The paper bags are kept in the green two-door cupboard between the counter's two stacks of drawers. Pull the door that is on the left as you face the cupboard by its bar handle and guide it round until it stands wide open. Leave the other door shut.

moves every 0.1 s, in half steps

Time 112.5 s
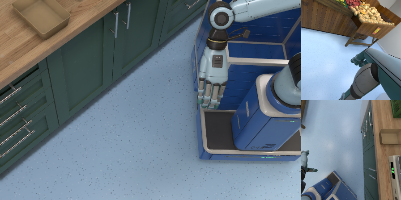C561 R584802432500600500501500400114t518487647i525624648m505625649r485625645l467623622e682713474

hold
R493506507504502504500t500503501i500496501m500496500r500496500l500497501
R484516518508506511500t500507501i500493501m500493500r500493500l500495503
R473528529515512519500t500510501i500490500m500490500r500490500l500493504
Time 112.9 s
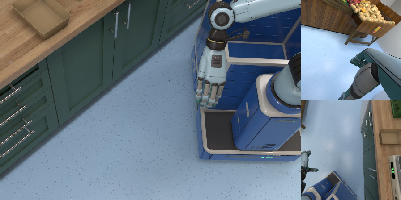C561 R582803433497600503499503400108t518493648i525618650m505619649r485620645l466619624e683713474

R462538542521516527500t500511500i500490500m500489500r500490500l500494503
R454546547526518533500t500510500i500490500m500489500r500489500l501494503
R451552553529518536500t500510500i500490500m500489500r500489500l500495502
R448554556529518539500t500511500i500490500m500489500r500489500l500494502
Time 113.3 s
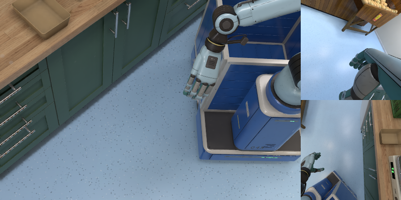C561 R574811442481596519487516402082t518506648i525604649m505605649r485606645l467611628e686713474

R447554557529518539500t500511500i500490500m500489500r500489500l500492502
R445556561529518539500t500510500i500490500m500489500r500490500l500490501
R445558561529518539500t500509500i500489500m500489500r500489500l500490500
R445560564528516540500t500509500i500489500m500489500r500489500l500490500
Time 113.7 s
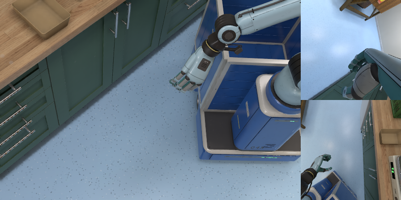C561 R563820454464586537472527408055t518518648i525591649m505591649r485592645l467597630e687714474

R442560567528516543500t500509500i500495500m500495500r500495500l500490500
R441562571525514543500t500502500i500496500m500496500r500496500l500494500
R439566578523512544500t500503500l500496500
R441564580520510541500i500497500e439508498
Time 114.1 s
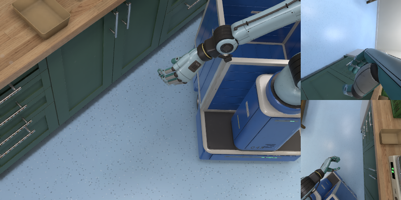C561 R553830467449569551457531415044t518524648i525586649m505586649r485586645l467590630e682716474

R446562580516506540500t501510498i500494499m500497499e431510500
R446560580512502538500t500501500i500499500m500499500
R443562588509498538500t500499500i500502500m500501500
R442566598506498538500
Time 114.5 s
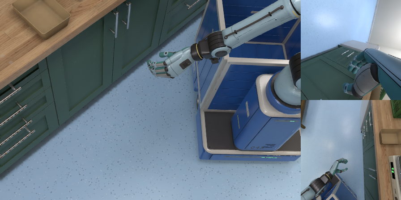C561 R542839481437553557449526418041t518526648i525585649m505585649r485586645l467589630e669718474

R439566606504496541500
R440566611504494541500
R441566612502492542500
R444566612501492541500
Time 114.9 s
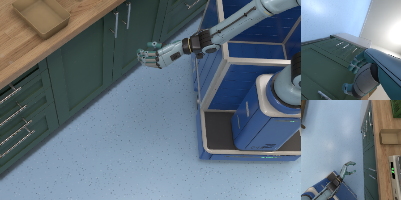C561 R531849499424536555447515417042t518526648i525586649m505586649r485586645l467589630e650727482

R449566614499490540500
R451562611499490540500
R460556597499492537500
R469546577500494528500
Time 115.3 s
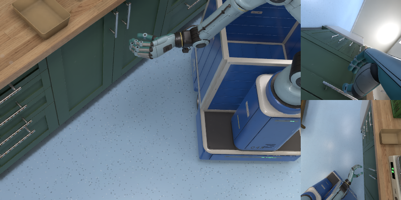C561 R523858517416519550449503414042t518526648i525586649m505586649r485586645l467589630e631742497

R482530548501496518500
R491514525501498510500
hold
hold
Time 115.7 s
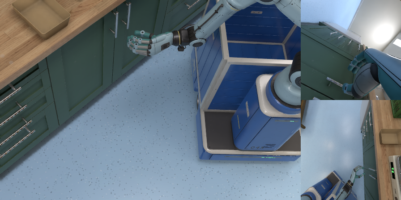C561 R521861521414514549450500413042t518526648i525586649m505586649r485586645l467589630e626749503

hold
R480498514t500502500i500498500m500498500r500498500l500498500
R458498529500498500500t500505500i500495500m500495500r500495500l500495500
R434496547i500495500r500495500l500495500
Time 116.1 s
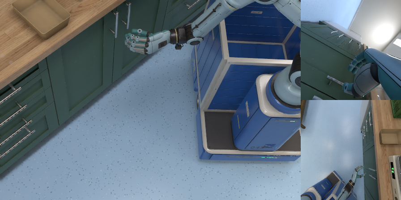C561 R517861524414514549451500413036t518529648i525583649m505583649r485583645l467586630e624750504

R424496551t500504500i500495500m500495500r500495500l500495500
R424496551i500498500m500499500
R431496544t501512497i500493498m500497499
R444500534t500502500i500499500m500499500
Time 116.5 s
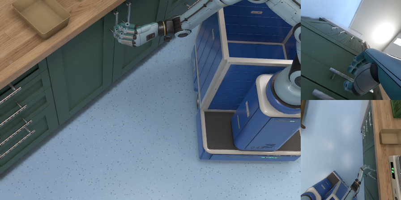C561 R505860532414514548451500413024t519536647i525576648m505579649r485579645l467582630e619754508

R457500525t500504499i500497500m500498500r500497500l500497500
R471500516t500511497i500494499m500496499r500495500l500494500
R483498511t499499501i500499500m500498500r500497500l500497500
R491498506t499499502i500498501m500496501r500496500l500496500
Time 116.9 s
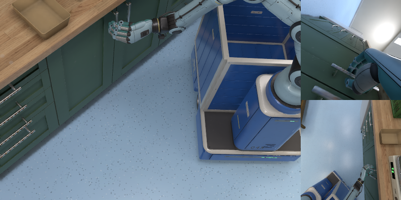C561 R500860535414514548451500413017t518540647i525574648m505576648r485575645l467578630e617756510

Rt499496502i500499501m500497501r500497500l500497500
Rt500502500i500497500m500496500r500497500
Rt501510498i500495499m500497499
Rt502520494i500490497m500495498
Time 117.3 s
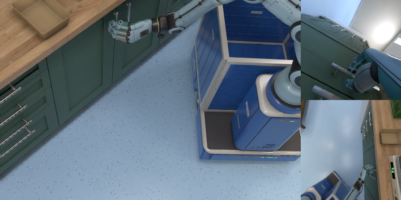C561 R500860535414514548451500413010t518543647i525570649m505572649r485572645l467575630e617756510

R500500500t500500501i500500501m500499500
Ri500500501m500497501r500496500l501496500
Rt499490502i500499501m500497501r500495500l501495500
Rt500495501i500495500m500496500r500495500l500495500
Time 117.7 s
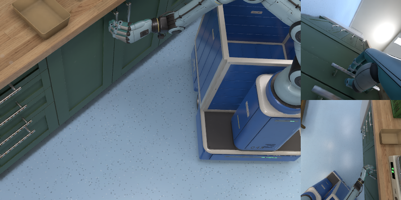C561 R500860535414514548451500413009t518541648i525567649m505568649r485568645l467571630e617756510

R500500500t500498500i500495500m500495500r500495500l500495500
Ri500495500m500495500r500495500l500495500
Rm500495500r500495500l500495500
Rt500506499i500497499m500499499
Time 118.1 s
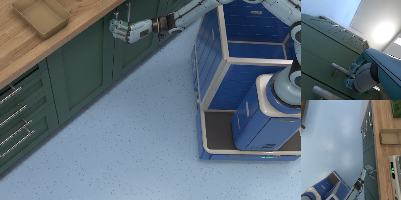C561 R500860535414514548451500413004t518540648i525562649m505562649r485562645l467566630e617756510

Rt501517495i499493497m500498498r500496500l501498499
Rt503527490i499487494m500495497l501497499
Rt504529487i499484493m500493497
R501500499l501498499
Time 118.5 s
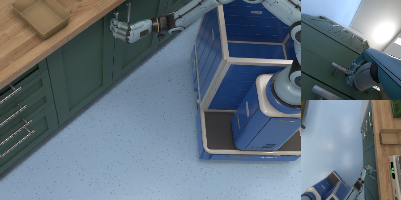C561 R499860535414514549451500413000t518550645i527560648m505558646r485559645l467565630e617756510

R506500494500502500500t504526488i497484493m501496498r500498500
R512502486500504500500m501496498
R517500478500506500500i497483492
R526498464499508501500t505526488i502481492l501498500
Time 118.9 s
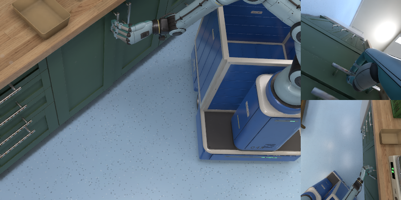C561 R501860534415514551449501414000t517550645i521561649m505557646r485557645l466566630e617756509

R535498447499512501500
R547500427499516501500l500498500
R553500408500522500500
R556500391500526500500l499497499e511470408
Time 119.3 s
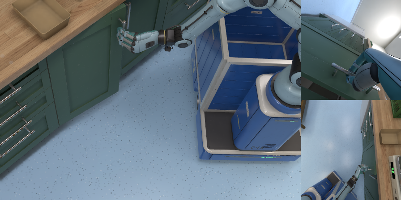C561 R508860522420514559441500419000t517550646i523560649m505557646r485557645l466565630e619752500

R553500376500528500500l500497499
R546500369500530500500t504527488i500481492
R541500364500530500500m500496498l500498500
R532500361501532499500
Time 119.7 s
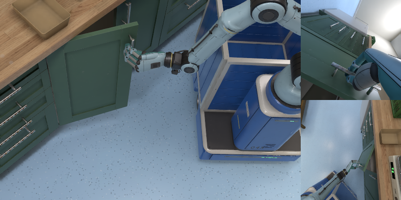C561 R516860501431514571428499430000t518552645i527560649m505558646r485557645l466563630e621748482

R525500359501532499500m500495498
R512500357501532501500l500498500
R504500357501532501500t504526487i496480491
R493502357500530500500
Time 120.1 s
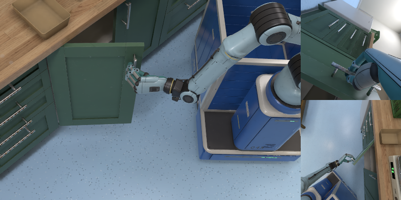C561 R518860478446514583416500445000t518552645i525561650m505557647r485557645l465562631e620749461

R484500357500530500500m501495498l501497499
R474500358500530500500i498478490
R464500362500530500500
R456500365500530500500i498478490m500494497
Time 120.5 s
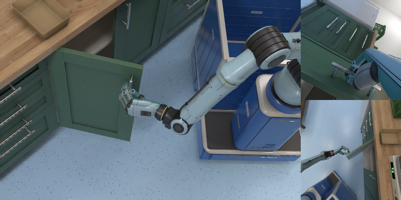C561 R514860456461514591408500461000t518552645i527560650m506557647r485557645l466561630e617755442

R447502368500530500500
R437502372500530500500
R429502377500530500500
R424500387500528500500
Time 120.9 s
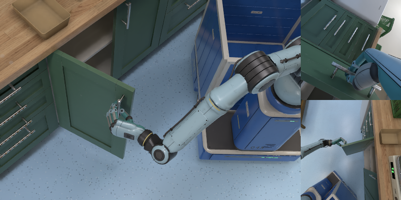C561 R504860435479514597402500479000t518552645i526561650m505557647r485557645l465561630e610766427

R424500398501526501500l502498500
R429500415501522501500t504526488
R438502430501518501500
R451502447501512501500i496477490l502497499
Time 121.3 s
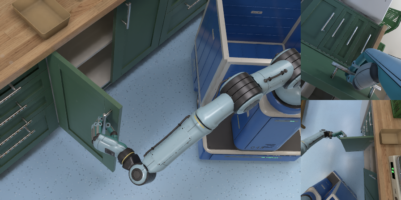C561 R492860422493514599400501493000t518553645i526561650m505557647r485557645l465562631e602782417

R464502463501508501500
R479500476i496475489m501494497
R490500484t504526487l503498499
hold
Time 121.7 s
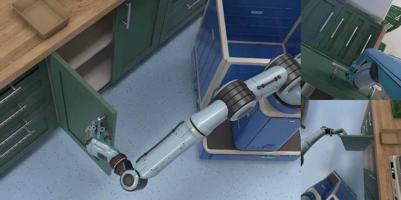C561 R489860418497514599400500497000t518553645i526562650m506557647r485557645l466562631e598790414

hold
hold
Rt503520491i498480492m500495498l502498499
Rt501507497i499493498m500498499l500499500
Rt499500500i498501500m500501500l500501500
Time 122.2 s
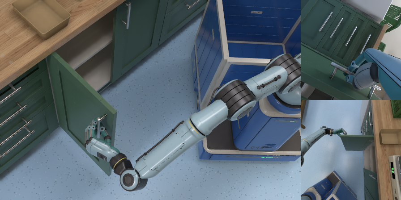C561 R488860418496514599400500496000t519552646i530563650m506557648r485557645l466562631e598790414

Rt498500500r500501500
R503502494t499499500i499500500m500501500r500502500l500501500
Ri499500500m500501500
Rt499497500i499502499m500503500r500504500l500502500
